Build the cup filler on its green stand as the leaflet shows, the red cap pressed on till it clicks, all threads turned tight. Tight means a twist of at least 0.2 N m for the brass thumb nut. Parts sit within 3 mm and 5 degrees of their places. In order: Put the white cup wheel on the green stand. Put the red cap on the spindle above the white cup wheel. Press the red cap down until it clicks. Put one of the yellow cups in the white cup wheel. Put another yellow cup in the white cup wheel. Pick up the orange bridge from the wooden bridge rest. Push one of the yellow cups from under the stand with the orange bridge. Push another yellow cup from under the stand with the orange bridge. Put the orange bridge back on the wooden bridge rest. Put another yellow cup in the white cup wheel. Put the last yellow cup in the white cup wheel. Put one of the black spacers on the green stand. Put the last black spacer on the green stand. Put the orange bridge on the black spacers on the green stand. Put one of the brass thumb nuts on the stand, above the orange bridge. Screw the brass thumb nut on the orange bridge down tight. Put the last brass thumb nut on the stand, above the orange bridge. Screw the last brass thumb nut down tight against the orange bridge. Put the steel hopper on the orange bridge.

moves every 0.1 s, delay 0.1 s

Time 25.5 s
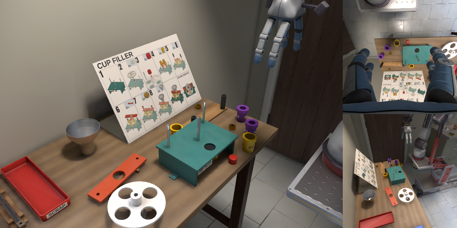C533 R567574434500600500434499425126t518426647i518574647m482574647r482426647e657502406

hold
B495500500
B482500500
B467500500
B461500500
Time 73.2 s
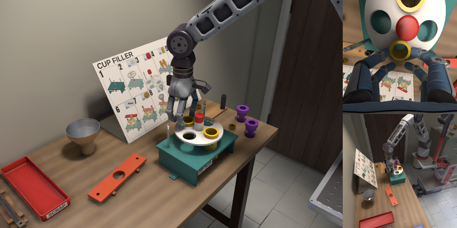C533 R505633445500600499450500414041t518472647i518529647m482518644r482482644e581519423

Rt500504499i500494499
Rt500500501i500499500m500499500r500501500
Rt500499500i500501500m500499500r500501500
Rm500501500r500499500
Rt500499499m500502500r500498500
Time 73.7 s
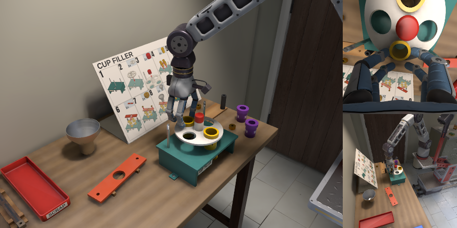C533 R505633445500600499450500414044t518471648i518531647m482518644r482482644e581519423

Ri500501500
Rt500495500i500505500m500506501r500494501
Rt500495500i500506499m500511501r500489501
Rt500497500i500504500m500511502r500489502
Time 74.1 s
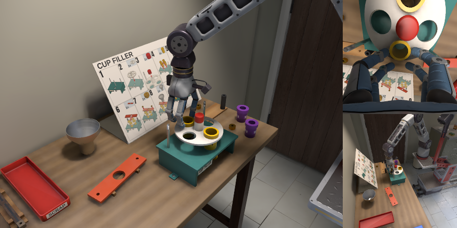C533 R505633445500600499450500414047t518469647i518532647m482521645r482479645e581519423

Ri500501500m500509501r500492501
Rt500501500i500498500r500495501
Ri500497500
hold
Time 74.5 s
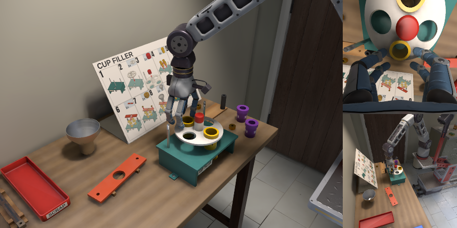C533 R505633445500600499450500414054t518466647i518536647m482532646r482468646e581519423

hold
R500492500
R500483500
R500470500
R500464500
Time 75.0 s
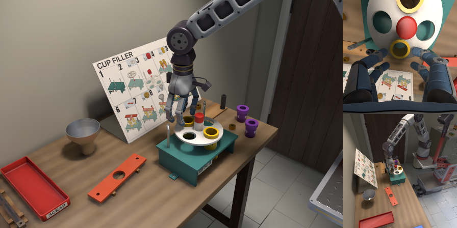C533 R505630445500600499450500414051t518467647i518534647m482533646r482467647e582518423

R500466500
R499476501
R500488500
R500495500
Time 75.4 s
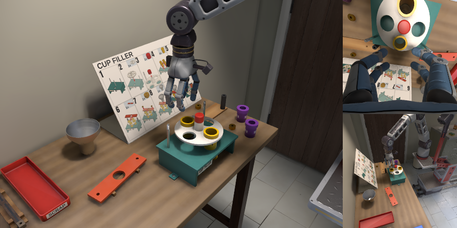C533 R505617445500600499450500414051t518467647i518534647m482533646r482467647e587514421

hold
hold
B501500500
B507500500
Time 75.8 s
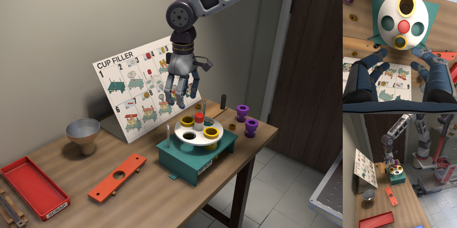C533 R505616445500600499450500414051t518467647i518534647m482533646r482467647e587514421

B514500500
B517500500
hold
hold
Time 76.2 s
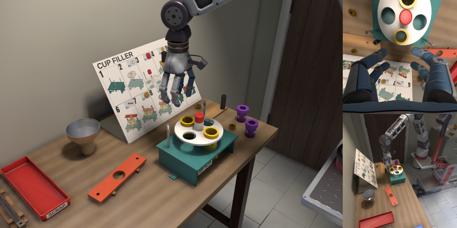C533 R501616448500600499450500414051t518467647i518534647m482533646r482467647e584514424

hold
hold
hold
hold
R497492497500504500500t500498500i500502500m500502501r500498500
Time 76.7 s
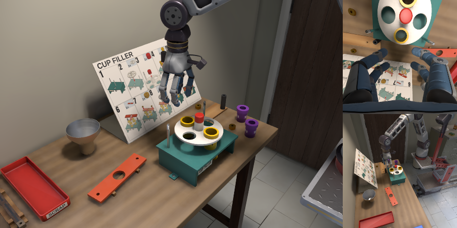C533 R501616448500600499450500414051t518467647i518534647m482533646r482467647e583514424

R493486493501508500500t500495500i500504500m500505501r500495500
R481492481502516500500m500505500
R469505470502522500500
R462512462502526501500
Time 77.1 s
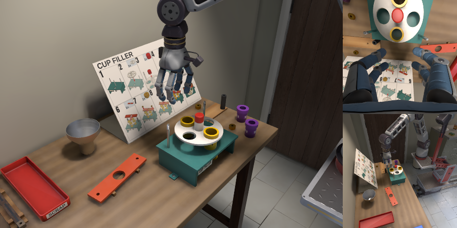C533 R498612445500600501440501420058t518463647i518536647m482537647r482463647e582515423

R462512461502527501500i500501500
R462512461502527501500
R461512461502527501500
R461511461502527502500
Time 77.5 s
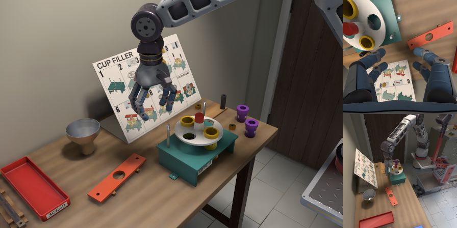C533 R482617429501600504415502448060t518462647i518537647m482538646r482462647e570523416

R461512461501527502500
R462512461501527501500
R462514461502528501500
R462518463502530501500
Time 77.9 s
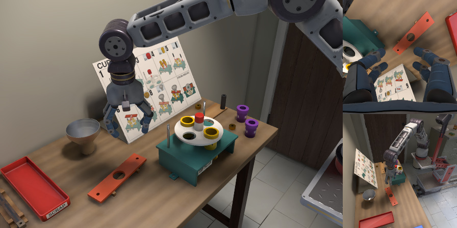C533 R466622412501600506401502484060t518462647i518538647m482538646r482462647e557535409

R464523465502531502500
R468532469502529501500
R474539473502526501500
R481547482501521501500
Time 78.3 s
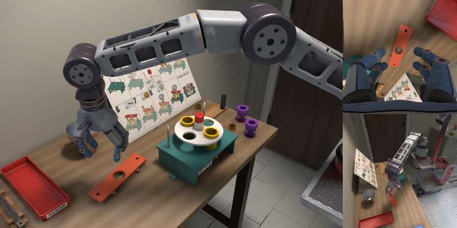C533 R452631397503600508404501527060t518462647i518538647m482538646r482462647e543556401

R488547488501516501500
R493539495501511500500
R497528498500507500500
R500513500500504501500
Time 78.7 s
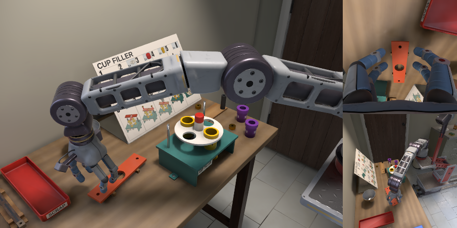C533 R446650392506599509413501550060t518462647i518538647m482538646r482462647e536574397

R500505500
hold
hold
R501505500
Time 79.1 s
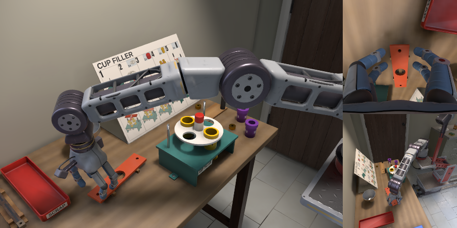C533 R446653391505599509415500553060t518462647i518538647m482538646r482462647e535576397

R501513500
R501518500
R501518499
R500515499
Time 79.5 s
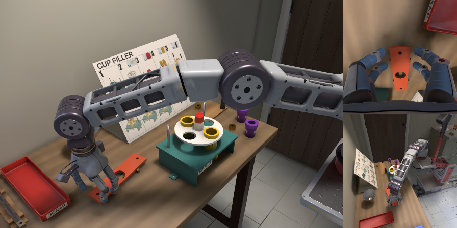C533 R446658392505599509415500553060t518462647i518538647m482538646r482462647e535577397

R500510500
R500505500
R500501500
hold
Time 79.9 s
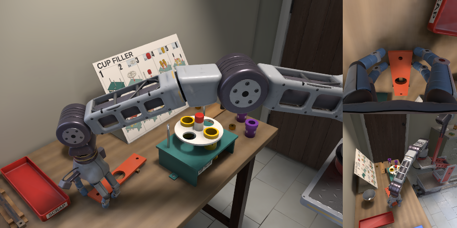C533 R447662391505599509415500553060t518462647i518538647m482538646r482462647e535578397

hold
Rt500502500i500498500m500498500r500502500
Rt500505500i500495500m500495500r500505500
Rt500509500m500491500r500509500
Rt500505500i500495500m500495500r500505500
Rt500505500i500494500m500495500r500505500
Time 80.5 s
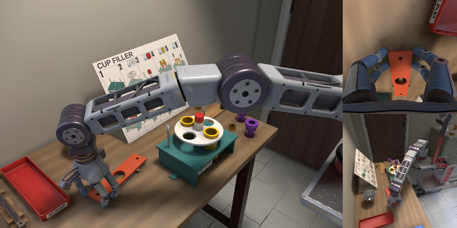C533 R446662391505599509415500553052t518467647i518534647m482534647r482466647e535578397

Rt500506499i500492499m500492499r500508499
Rt500517495i500477493m500477493r500523493
Rt500526491i500464486m500463486r500536486
Rt500528489i500460483m500460483r500539483
Ri500461484m500461484r500538484
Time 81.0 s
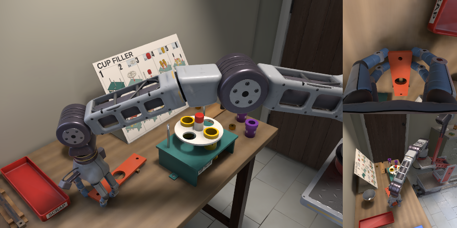C533 R446662391505599509415500553046t518470646i518532646m482532646r482470646e535578397

Ri500462485m500462485
Rt500526490r500537485
hold
R500499500
R500494500
R500489500
R500485500t501527490i500461484m500461484r500538484
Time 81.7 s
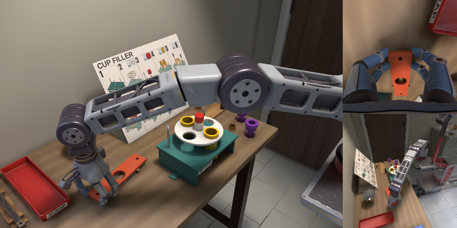C533 R446662391505599509415500553045t518470646i518532646m482532646r482470646e535578397

R500485500
R500490500
R500496500
R500499500501501499500
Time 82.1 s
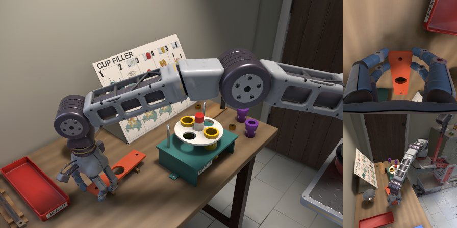C533 R446656391505600508415500553045t519470646i518532646m482532646r482470646e535576397

hold
hold
B499500500
B491500500
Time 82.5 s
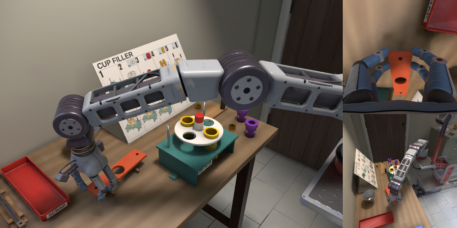C533 R446656391505599509415500553045t519470646i518532646m482532646r482470646e535576397

B478500500
B462500500
B449500500
R501499500 B441499500
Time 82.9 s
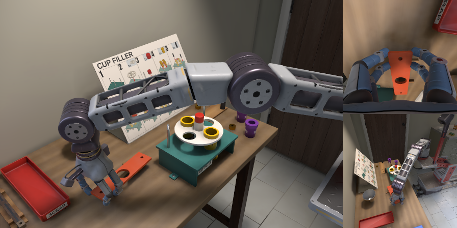C533 R452656386506599509415500553045t519470646i518532646m482532646r482470646e541577392

B440499500
B445500499
B455500500
B469500500
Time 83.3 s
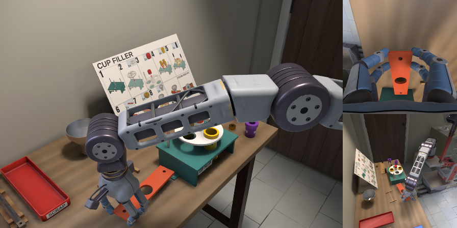C533 R471656370506599509415500553045t519470646i518532646m482532646r482470646e559576376

B485500500
hold
hold
hold
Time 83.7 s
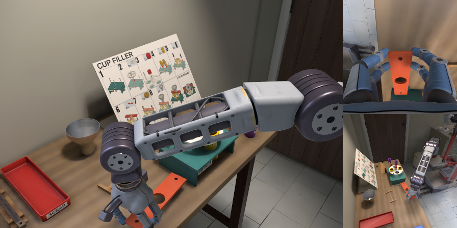C533 R477656365505599509416500554045t519470646i518532646m482532646r482470646e566576370

hold
hold
R500488500500497500500
R501476500500494500500
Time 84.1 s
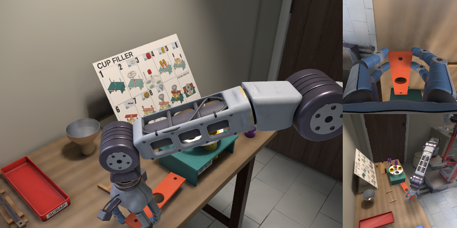C533 R477656365506599509415500553045t519470646i518532646m482532646r482470646e565576370

R504460501501490500500
R508451502501487499500
R515445504501485499500
R523449506501484499500
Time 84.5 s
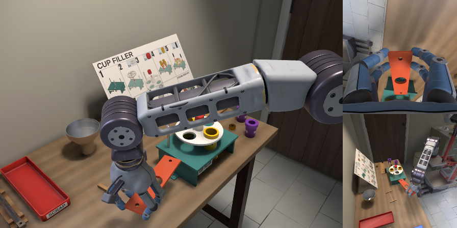C533 R479639365504599509408500539045t519470646i518532646m482532646r482470646e569567371

R533455508500483500500
R540462511500482500500
R547470513501482499500
R550478513501483499500
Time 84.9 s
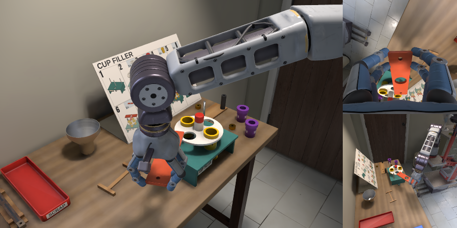C533 R493622370501599510401499515045t519470646i518532646m482532646r482470646e582542373

R553485514500485499500t499527491i501461484m501460484r501538484
R555489514500486499500i501461484m501460484r501538484
R555492514501486499500i501461484m501461484r501538484
R555493514501486499500i501461484m501461484r501538484
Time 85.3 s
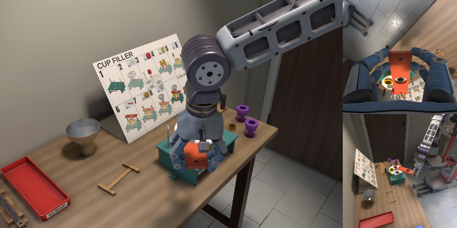C533 R515616376499599510400500493045t518470646i518532646m482532646r482470646e601522376

R555495515501486499500i501461484m501461484r501538484
R555495515500486499500i501461484m501461484r501538484
R555498514500486499500i501461484m501461484r501538484
R554502514501485500500i501461485m501461484r501538484
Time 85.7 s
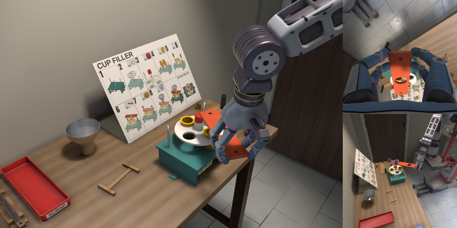C533 R538614382497599510404500473045t518470646i518532646m482532646r482470646e621509379

R554508514501483500500t500526491i501461485m501461484r501538484
R553513514501482499500i501461484m501461484r501538484
R550521513500482499500i501462484m501461484r501538484
R546528512500483499500t500527491i501461485m501461484r501538484
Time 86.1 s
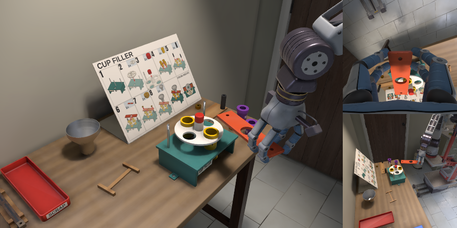C533 R560619388495599509413500450045t518470646i518532646m482532646r482470646e639502382

R539536510501486500500i501461485m501461484r501538484
R532542508501489500500i501461485m501461484r501538484
R525548506500490500500i501461485m501461484r501538484
R518552505500491500500i501461485m501461484r501538484
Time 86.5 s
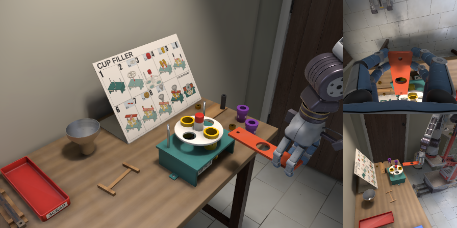C533 R575635392493599508425500434045t518470646i518531646m482532646r482470646e643501383

R511553503501492500500i501461485m501461484r501538484
R506551501501493500500i501462485m501461484r501538484
R503541500500495500500
R501528500500497500500
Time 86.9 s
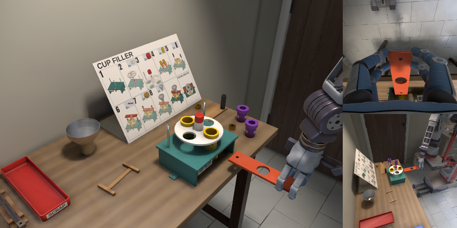C533 R579657394493599508433501426045t518470646i518531646m482532646r482470646e625507385

R501513500
hold
hold
R499498500500500501500
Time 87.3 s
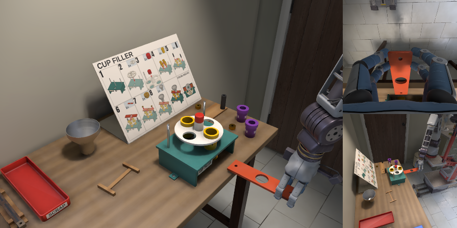C533 R579662394493599507434501425045t518470646i518531646m482532646r482470646e617511386

hold
hold
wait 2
R499499501
R499499502
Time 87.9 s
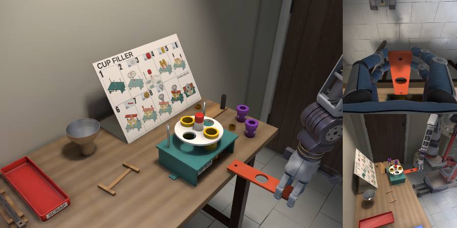C533 R579662394492599507434500425045t518470646i518531646m482532646r482470646e617511386

hold
hold
hold
R491499507
R483499514501501501500
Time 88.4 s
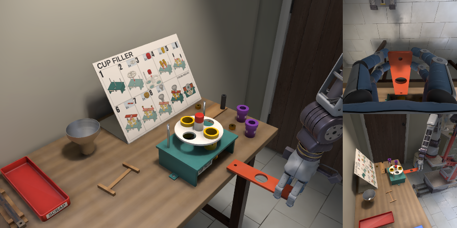C533 R579662394492599507434500425045t518470646i518531646m482532646r482470646e617511387

R477499519
R477499520
R479499518
R483499515
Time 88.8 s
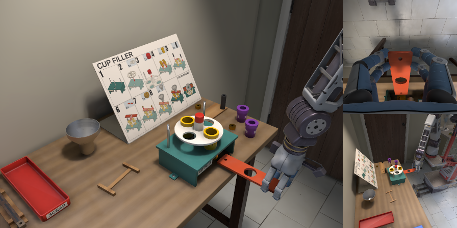C533 R571662401492599507433500425045t518470646i518531646m482532646r482470646e614513390

R486499513
R486500513
R486499513
R486499513
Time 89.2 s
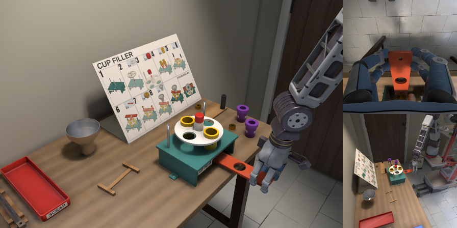C533 R564662406492599507433500425045t518470646i518531646m482532646r482470646e611515393

R487499513
R486499512
R486499512
R486500513
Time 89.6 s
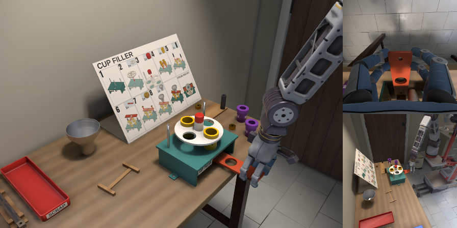C533 R558662412492599507433500425045t518470646i518531646m482532646r482470646e609517396

R486500513
R486499513
R486499512
R486500513
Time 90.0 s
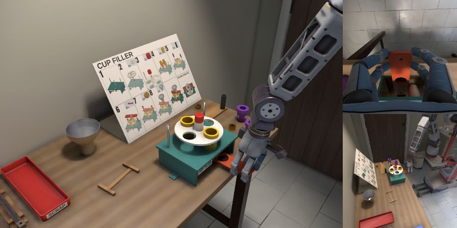C533 R553662417492599507433500425045t518470646i518531646m482532646r482470646e606519399

R486499513
R486499512
R487499511
R489500510
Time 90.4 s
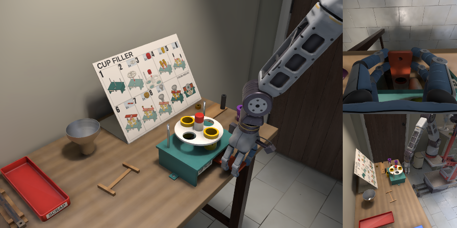C533 R547662422492599507433500425045t518470646i518531646m482532646r482470646e604522401

R493499507
hold
hold
hold
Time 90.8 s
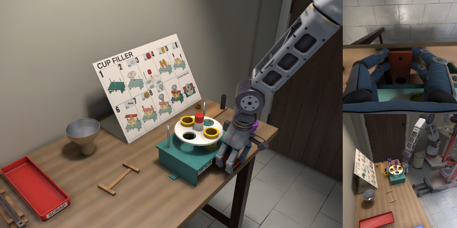C533 R543662425492599507433500425045t518470646i518531646m482532646r482470646e602523403

hold
hold
R500500499
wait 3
R508499493
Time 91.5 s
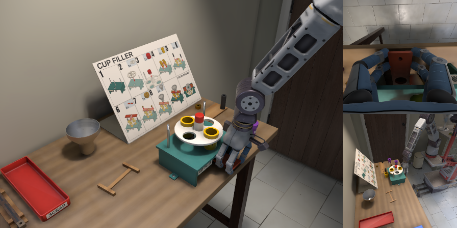C533 R543662424492599507433500425045t518470646i518531646m482532646r482470646e602523403

R517499485
R526499476
R531500472
R534499469
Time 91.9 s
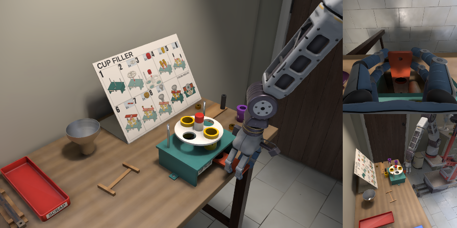C533 R551662417492599508433500425045t518470646i518531646m482532646r482470646e605521400

R533499469
R529499468
R522500469
R504499471
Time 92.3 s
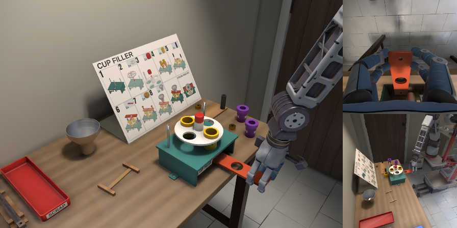C533 R564662405492599508433500426045t518470646i518531646m482532646r482470646e611515393

R486499473
R477500474
R477500475
R477499475
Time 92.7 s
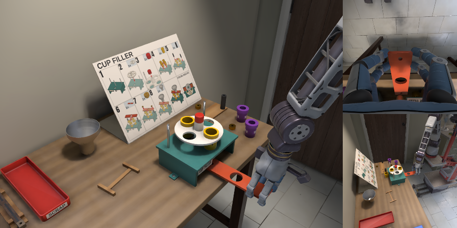C533 R560662393492599508433501425045t518470646i518531646m482532646r482470646e609516386

R477499477
R479499485
R482500495
R484499504
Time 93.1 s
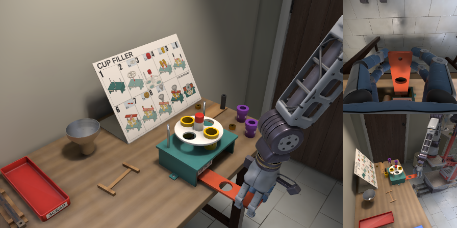C533 R551662385492599508433501425045t518470646i518531646m482532646r482470646e605518381

R485500510
R486500513
R486499513
R487499513
